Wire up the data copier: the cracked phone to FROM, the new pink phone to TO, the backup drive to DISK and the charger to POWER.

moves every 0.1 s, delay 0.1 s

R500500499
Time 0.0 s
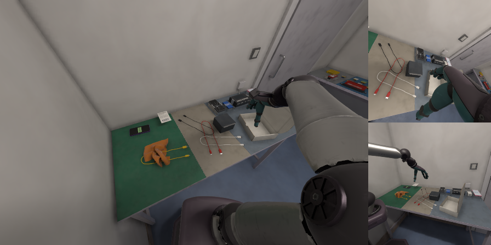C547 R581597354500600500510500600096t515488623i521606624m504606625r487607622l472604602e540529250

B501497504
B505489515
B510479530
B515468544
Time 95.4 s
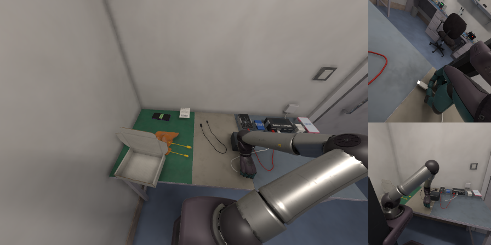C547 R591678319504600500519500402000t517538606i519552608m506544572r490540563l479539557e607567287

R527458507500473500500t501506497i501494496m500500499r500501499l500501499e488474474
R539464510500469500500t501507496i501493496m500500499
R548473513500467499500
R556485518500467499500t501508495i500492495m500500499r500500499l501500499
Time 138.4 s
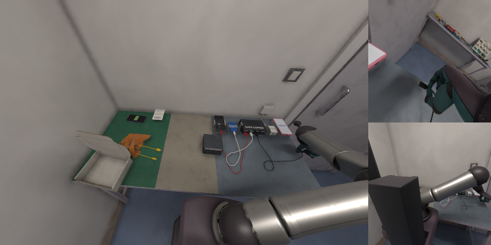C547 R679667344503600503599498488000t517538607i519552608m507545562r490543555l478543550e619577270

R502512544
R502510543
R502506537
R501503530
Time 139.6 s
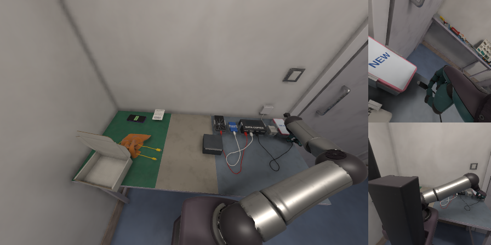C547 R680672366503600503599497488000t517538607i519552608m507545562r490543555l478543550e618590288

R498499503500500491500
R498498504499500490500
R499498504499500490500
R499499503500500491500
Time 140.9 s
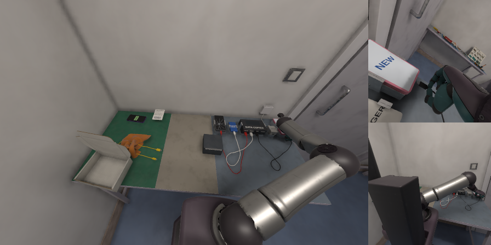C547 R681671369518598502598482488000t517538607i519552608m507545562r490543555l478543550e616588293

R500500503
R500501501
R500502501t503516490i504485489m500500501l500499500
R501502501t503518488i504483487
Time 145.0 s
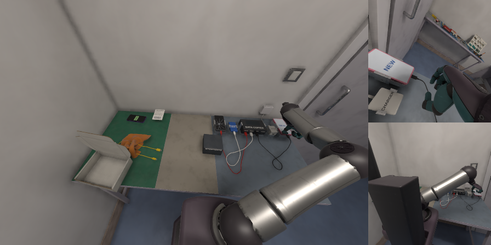C547 R665654368503600504597498475012t517527606i518566607m506544574r490540566l479539559e613577289

R426499490499515500500
R427499489499515500500e485484508
R426499489500515500500e486487509
R427499489500514500500
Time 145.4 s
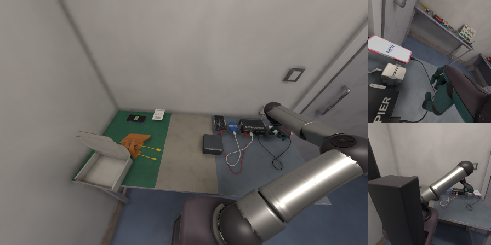C547 R642654365503600503592499460012t517527606i518566607m506544574r490540566l479539559e608570290

R426499490500514500500
R427500490499514500500
R426500490499515501500
R427500490499515501500
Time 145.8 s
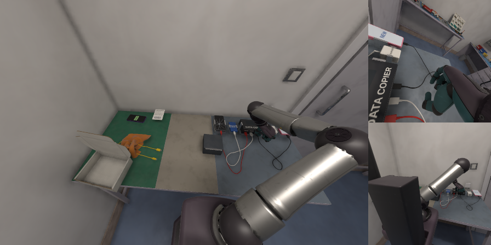C547 R619654362503600503585499447012t517527606i518566607m506544574r490540566l479539559e603566294

R427500490500515500500
R427500490500514500500e483500521
R427499490500514500500e483502522
R427499490500514501500
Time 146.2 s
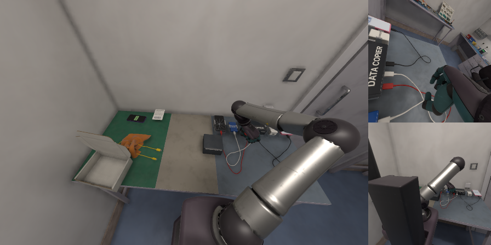C547 R596654359503600502575499434012t517527606i518566607m506544574r490540566l479539559e597565300

R427499490499515501500
R427500490499515501500
R428500490499514500500
R428500489500514500500
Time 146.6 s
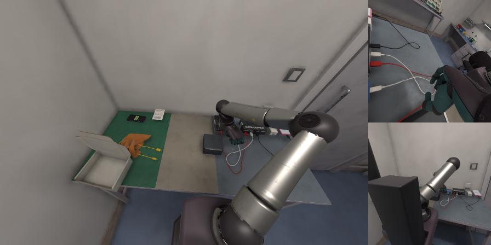C547 R573654356503600502563499422012t517527606i518566607m506544574r490540566l479539559e591565307

R428499489500514500500
R428499490500515501500e474507525
R428499490500515501500e473509525
R428500490500514501500
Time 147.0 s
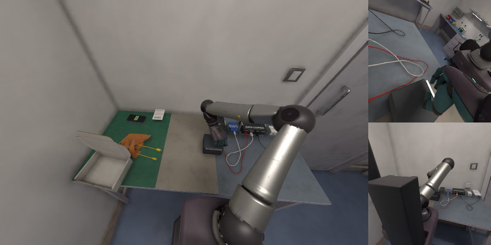C547 R550654353504600501550499414012t517527606i518566607m506544574r490540566l479539559e582566315

R428499490500514501500
R428499490500514501500
R429499489500514500500
R429499490500514500500
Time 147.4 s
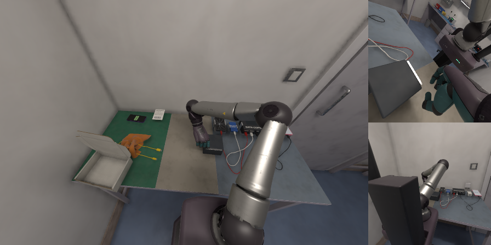C547 R526654350504600500536499407012t517527606i518566607m506544574r490540566l479539559e572569322

R429499489500514501500
R429499490500515501500
R429499490500515501500
R429499490500514501500e461516516
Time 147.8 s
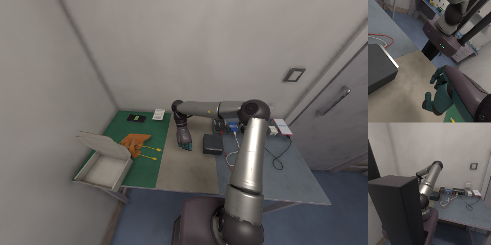C547 R503653347504600500520499402012t517527606i518566607m506544574r490540566l479539559e560571328

R429499489500514501500e464523517
R429499489500514501500e466532519
R429500489500514501500e465535518
R430502490500515501500e464538516
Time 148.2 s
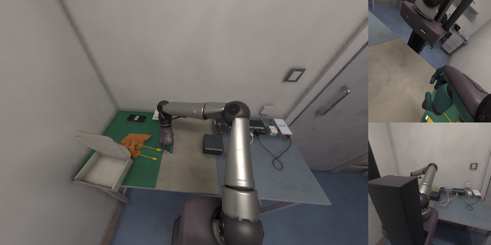C547 R480653345504600499505499400012t517527606i518566607m506544574r490540566l479539559e548578334

R434511490500515501500e465542515
R441524491500516501500e467544513
R455540493500516501500e476540510
R470551495500515500500e484538508
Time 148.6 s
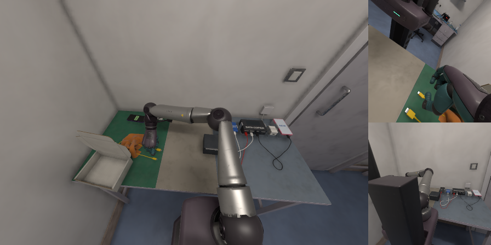C547 R458656342503600498488499401012t517527606i518566607m506544574r490540566l479539559e537590339

R483551497501511500500e492529505
R492543498501507501500
R497527499
R500514499
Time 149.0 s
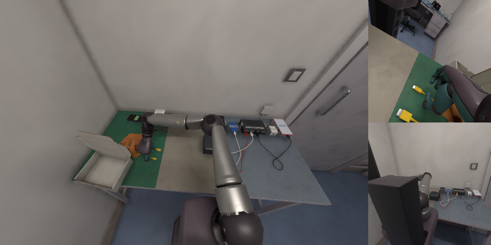C547 R450672341503600498474499403012t517527606i518566607m506544574r490540566l479539559e533601341

hold
R501501499
hold
hold
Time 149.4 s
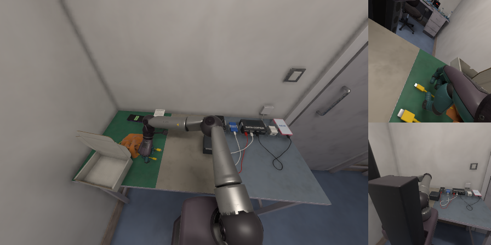C547 R450676341502600498473499404012t517527606i518566607m506544574r490540566l479539559e533603341

hold
hold
R502499498
R503499498
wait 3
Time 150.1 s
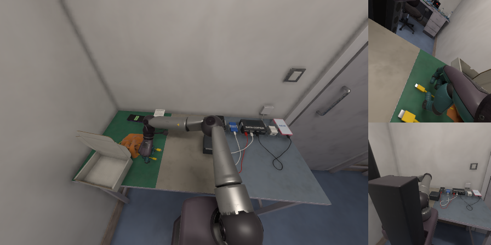C547 R450676340502600498473499404012t517527606i518566607m506544574r490540566l479539559e533602341

R500504501t500503500i500497500
R499509501t501506498i501495498m500500499
R498512501t500503500i500497500m499500500
R499511501t501507498i501494498m500500499r500500499l500500499
R500509500t500499501i500500501m500500501r500500501l500500501
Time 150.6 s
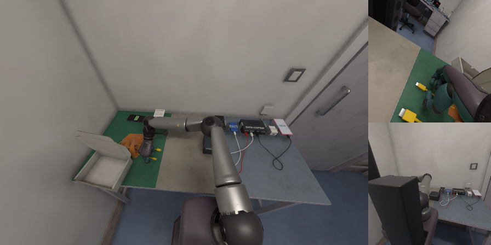C547 R450678341502600498473499404006t518532605i518563606m506544574r490540566l479539559e532604341

R500508500t501504498i501494498m500500499r500500499l500500499
Rt499497502i499503502m500500501r500500501l500500501
hold
R501500499
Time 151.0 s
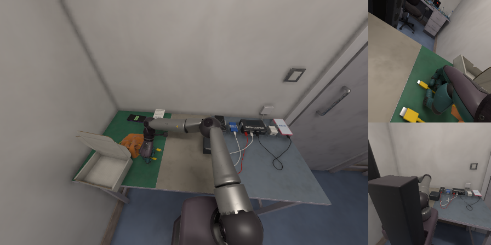C547 R449681341503600498473499404002t518534605i519559606m506543574r490540565l478539559e532606341

Rt500504500i500495500
Ri501495500
Ri501495500
Rt500502500i500495500
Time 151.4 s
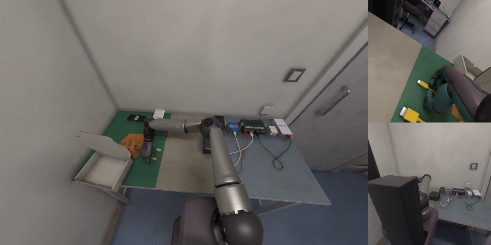C547 R450681341503600498473499404001t517535606i518559608m506543574r490540566l478539560e532606341

Ri500495500
Rt500501500i501495500
Rt500502500i501496500
Rt500503500
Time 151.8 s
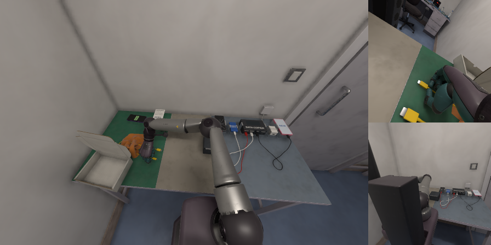C547 R450681341502600498473499404000t517537606i519554608m506543574r490540566l478539560e532606341

Rt500503498i500496497l501500499
Rt501504498i501495497m500500498r500500498l501500498
hold
Rt501504498m500500497r500500498l500500498
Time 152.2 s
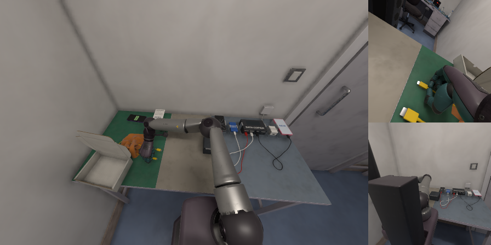C547 R450681341502600498473499404000t517538606i519552608m506543574r490540566l479539559e532606341

Ri500495497r500500498
Rt500505497i500494497m500500498
Rt501506497i501494496l500500499
hold
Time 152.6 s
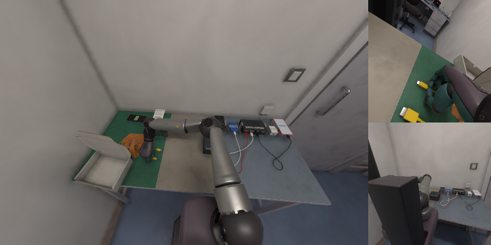C547 R450681341502600498473499404000t517538606i519552608m506543571r490540563l479539557e532606341

Rt501507496i502493495m500500499r500501499l500501499
R501496499
R503489498t501509495i500492495m500500499r500501499
R510482496500498500500
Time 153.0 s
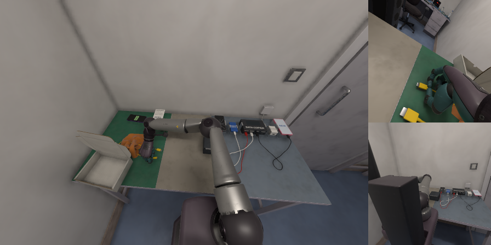C547 R450681341502600498473499404000t518538606i523551608m506543570r490541562l478540556e532606341

R521477493500496500500
R534473489500493500500t502510495i500490494m500500498r500500498l501500498
R547470486500491500500t502511494m500500497r500500497
R556469484500489500500i501489493m500500497l500501498
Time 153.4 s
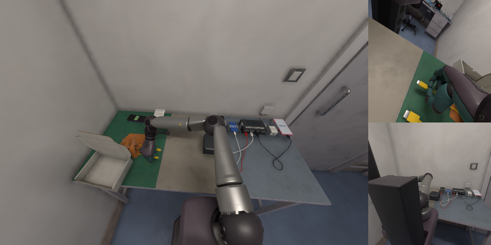C547 R455675340502600498477499403000t517538606i520552608m506544569r490541561l479540556e537601341

R563471484500488499500t502513493i501488492m500500497r500501497l500501498
R566475485499485499500t502513492l500501498
R568480486499483499500t503514492i502487491m500501498
R570485487499481500500t503515491
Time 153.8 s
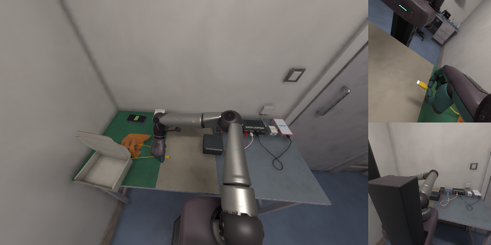C547 R473666335503600499490499401000t517538607i520552608m506544565r490542558l478541553e552592339

R572488489500480499500i503486490m500501500e548487484
R572489489500480499500t503516490i503485489m500500501r500500501
R572490490500480499500l500499501
R572490490500480500500i504484488m500500501
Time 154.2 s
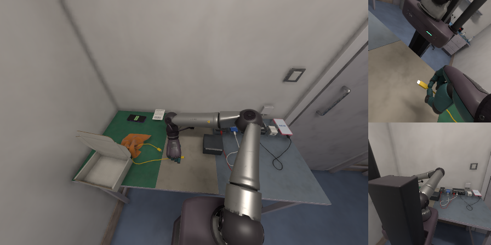C547 R496661332503600500511499401000t517538606i519552609m506545564r490542558l478541552e568587334

R572490490500480500500t504517489e546488472
R572491490500480499500t504518489i504483487e546488469
R572491491500480499500e541480464
R572492492500480499500t503519488i504482486e534470459
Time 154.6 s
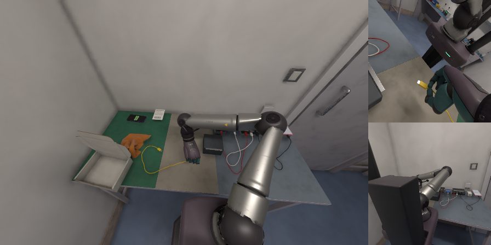C547 R518658329503600501533500406000t517539606i519552609m507544565r490542558l478541553e583583325

R572493493499480499500e527460453
R572494494499480499500t504520487i505481485r500500499e520456449
R572495495499479499500e517459448
R572496497500479499500t504521486i505480484m500500499l500501499e513461446
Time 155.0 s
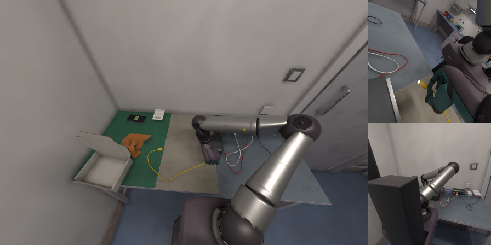C547 R541656327503600501553499415000t516539606i519552609m507545565r490542558l478540553e594572311

R572496498500478499500e511466447
R572497499500478499500t504522484i505479482e513474447
R572498500500478499500e517484448
R572499502500478499500e519491449
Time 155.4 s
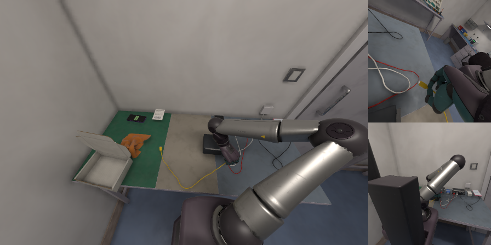C547 R564655327503600502571499430000t516539607i519552609m507545564r490542558l478541552e598560293

R572499503500478499500t505523483i506478481m500500499r499501499e519495450
R572501505501478499500e518499452
R572503508501478499500t505524482i506477480l501500499
R570506513501479500500
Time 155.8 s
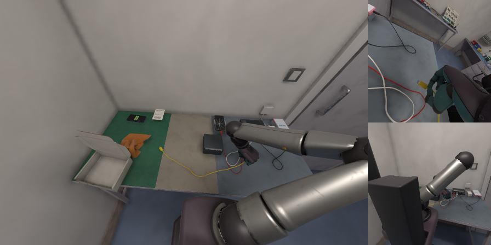C547 R588655328502600502586499449000t516539607i519552609m507545564r490543557l478541552e604558277

R569509518501481500500t505525481i506476479r500500499
R567512523501483501500e518517481
R565515528501485501500e520523490
R562518532501486501500e520527497
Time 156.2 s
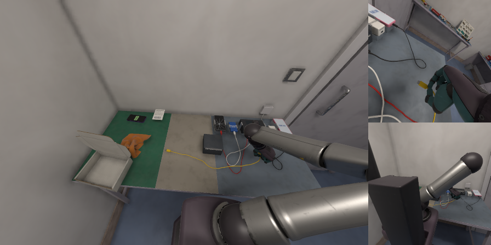C547 R610658333501600502595500469000t516539607i519552609m507545564r490543556l478541551e609561267

R558519534502487501500e519528503
R552518532502489501500e516527506
R542515527502491500500e513523507
R530511520501494500500
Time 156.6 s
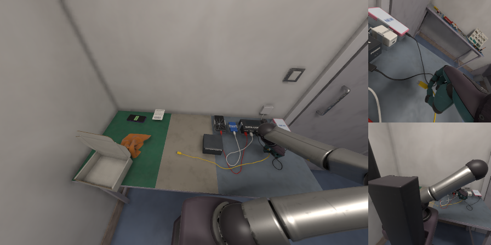C547 R629663343498600503599502484000t516539607i519552609m507545564r490542556l478541551e615569266

R516507512501496500500
Rt505524482i506477480m500501499r500501499l500501499
Rt504520486i505480484m500501498
Rt504516490i504484488m500501498r500501498l500501499
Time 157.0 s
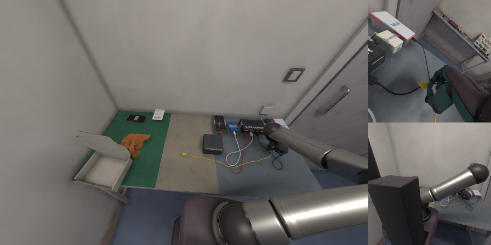C547 R636666348498600503599502489000t516539607i519552609m507545563r490543556l478542551e617574268

Rt503513492i503487490r500501499
hold
Rm500500501
R498499500
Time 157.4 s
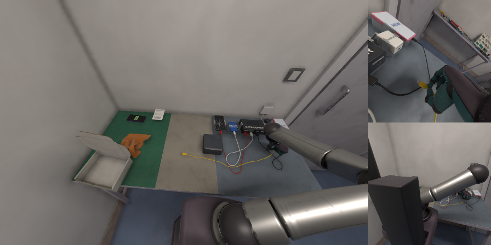C547 R636667348498600504599502489000t516539607i519552609m507546561r490544555l478543550e617574268

R497499500
Rr500499501l500499501
hold
hold
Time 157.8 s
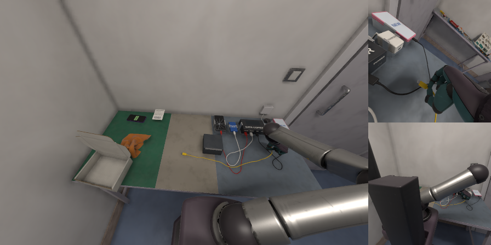C547 R636667348498600504599502489000t516539607i519552609m507546562r490544555l478542550e617574268

hold
R500501507
R501504516500499500500
R501507528
R501510536500498500500
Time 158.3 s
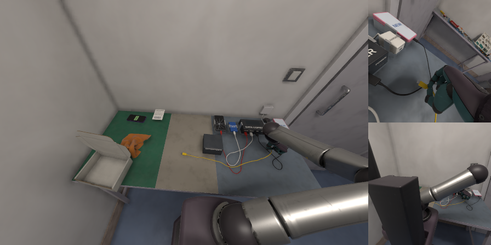C547 R636667350498600504599502489000t516539607i519552609m507546562r490543556l478542551e617575270

R502509539
R502507538
R502504533e499517527
R501502528
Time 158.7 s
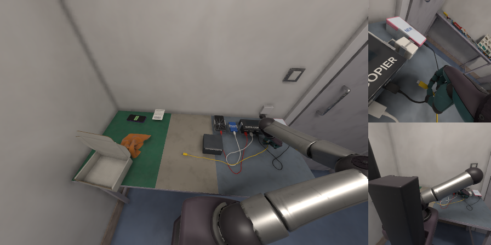C547 R637670362498600503600503491000t516539607i519552609m507546562r490543556l478542551e617580280

R500501518
hold
hold
hold
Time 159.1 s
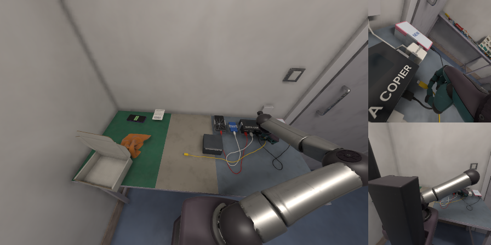C547 R637671369498600503600503491000t516539607i519552609m507546562r490543556l478542551e617583286

hold
R500498504
R500497508
R500497511
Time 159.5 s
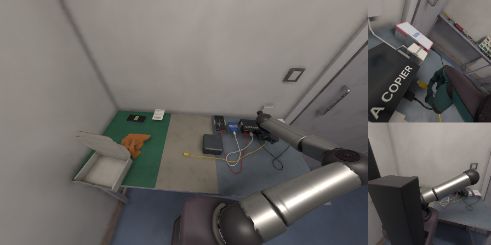C547 R637671370498600504600502491000t516539607i519552609m507546562r490543556l478542551e617584286

R499498510
R499498509
R500499507
R500500504
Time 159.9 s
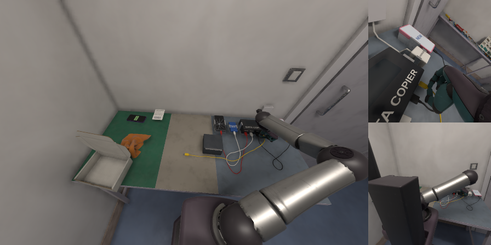C547 R638670373498600504600502491000t516539607i519552609m507546562r490543556l478542551e616585289

R500501502
R500502502t503516490i503484488l501500500
R500502502t504518488i504482486
R500502502t504520486i504480484
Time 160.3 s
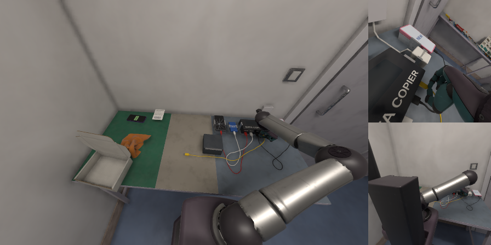C547 R638671374498600503600502491000t516539607i519552609m507546562r490543556l478542551e616585290

R500501503t505522484i505479482
R500499504t505524481i506477479
R499498505t505525480i506476478
R499497508
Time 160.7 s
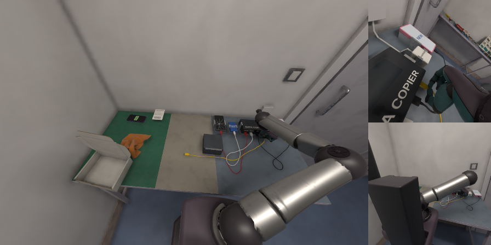C547 R638672374498600503600502491000t516539607i519552609m507546562r490543556l478542551e616586291

R498497510
R498497513
R498498515
hold
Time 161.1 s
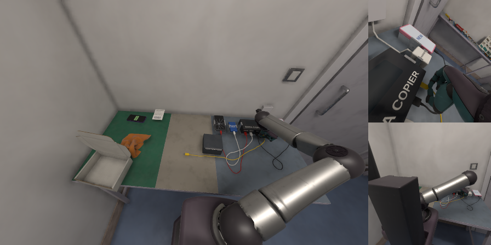C547 R639671375498600503600502490000t514540607i519552609m507546562r490543556l478542551e616586292

hold
R495498513501498500500
hold
hold
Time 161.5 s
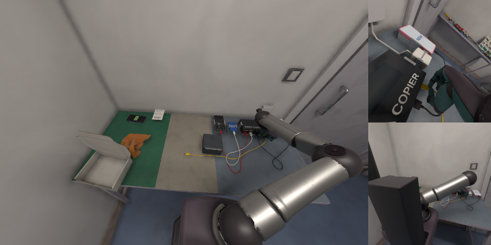C547 R639672376498600503599502490000t512540606i519552609m507546562r490543556l478542551e615587293

R494498510
R494498508
R494498506
R494498505
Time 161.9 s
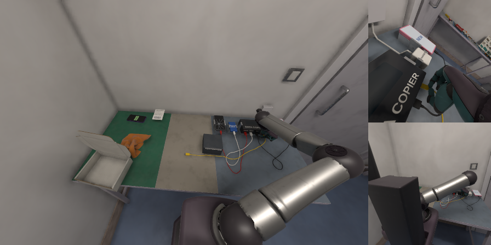C547 R639671376498600504600502490000t512540606i519552609m507546562r490543556l478542551e616586292

R494498503
R495499502
hold
R497499502
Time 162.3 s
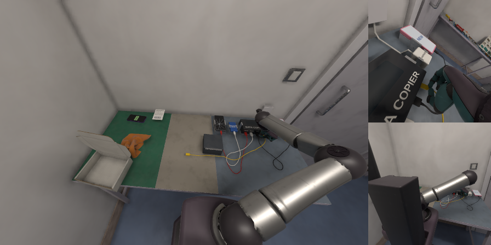C547 R638671375498600504600502491000t513540606i519552609m507546562r490543556l478542551e616586291

hold
Rt509522484i505479482m500499501
Rt508519487i504481485
Rt507516490i503484488
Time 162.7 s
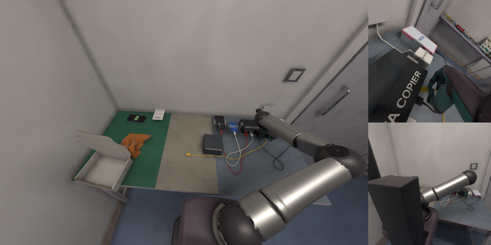C547 R638671375498600504600502492000t512540606i519551609m507545563r490543556l478542551e616585291

Rt507512493i503488491
Rt506509495i502490493
R500499497t506506497i501493495m500500501r500500502l501499501
Rt506505498i501494496m500499503r500499503l501499503
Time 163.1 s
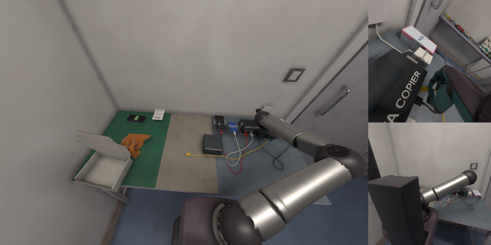C547 R638671375498600504600502492000t512539606i519551609m507545563r490543556l478542551e616585291

Rm500499504r500499504l501499503
hold
Rt505507497m500500503r500499502l500499502
hold
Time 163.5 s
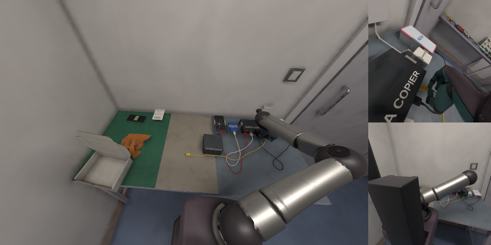C547 R638671375498600504600502492000t513538607i519551609m507544567r490542560l479540554e616585290

Rt505508496i502492495m500500501
R500499498
R501499495t505510495i502491494m500500499r500501499l500501499
R502499491
R502499489i502490493m500501498r500501498
